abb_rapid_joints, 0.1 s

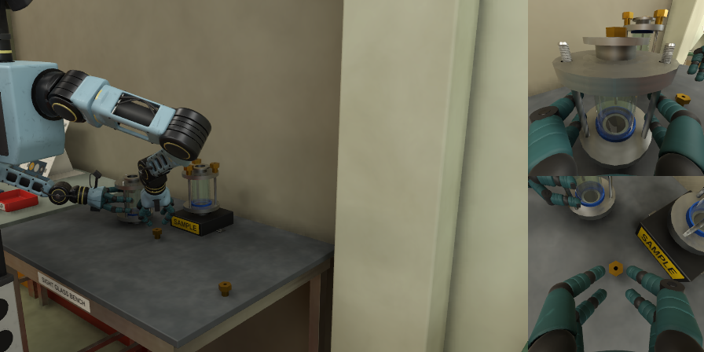R joints 40 74 -84 129 -146 37 -63, 373 -180 82, 39 37 -84, 71 -70 2, 27, tips 19 -22 131, 19 22 131, -19 21 131, -19 -21 131. L joints 18 39 -66 89 -142 -16 -92, 469 22 74, 62 -76 -17, -78 -63 0, 84, tips 19 50 131, 19 -51 132, -19 -51 132, -19 50 132. Torso joints 841. Base. Camera -738 -1191 617, 84 48 -27, 50 -87 0
T_ROB_R: MoveAbsJ [40.1,74.2,-84.2,128.8,-145.9,37.1,-62.9], vmax, fine, tool0;
T_ROB_R: g_MoveTo 26.9;
T_ROB_R: Set_thumb [19.0,-21.6,130.7];
T_ROB_R: Set_index [18.6,21.5,130.6];
T_ROB_R: Set_middle [-18.6,21.4,130.8];
T_ROB_R: Set_ring [-18.6,-21.3,131.2];
T_ROB_L: MoveAbsJ [18.2,38.7,-66.4,89.1,-142.4,-15.6,-92.0], vmax, fine, tool0;
T_ROB_L: g_MoveTo 84.5;
T_ROB_L: Set_thumb [18.5,49.6,131.5];
T_ROB_L: Set_index [18.6,-51.1,131.7];
T_ROB_L: Set_middle [-18.6,-51.1,132.1];
T_ROB_L: Set_ring [-18.6,49.9,132.0];
Set_torso [840.8];
Set_base [0.0,0.0,0.0];

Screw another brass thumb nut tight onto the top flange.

T_ROB_R: MoveAbsJ [41.3,72.7,-84.2,128.1,-143.4,39.8,-64.2], vmax, fine, tool0;
T_ROB_R: Set_thumb [19.1,-22.5,130.6];
T_ROB_R: Set_index [18.6,22.0,130.6];
T_ROB_R: Set_ring [-18.6,-21.5,131.2];
T_ROB_L: MoveAbsJ [18.4,38.8,-66.5,89.3,-142.3,-15.5,-91.9], vmax, fine, tool0;
T_ROB_L: g_MoveTo 69.3;
T_ROB_L: Set_thumb [18.5,28.4,132.2];
T_ROB_L: Set_index [18.6,-20.6,130.5];
T_ROB_L: Set_middle [-18.6,-21.4,130.9];
T_ROB_L: Set_ring [-18.6,23.9,131.2];
Set_base [-0.1,0.0,0.0];
